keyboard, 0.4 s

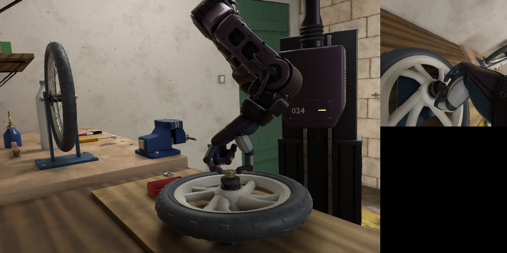R 66 170 573, 0 100 0, -98 0 21, 14, tips 14 21 90, 14 58 92, 6 37 62, -9 33 56, -18 32 50. Base. Camera 278, -1 12 99, 100 6 0

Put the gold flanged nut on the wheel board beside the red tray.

> f1 s1 q1 x9 thumb 0 5 0 index 1 -8 0
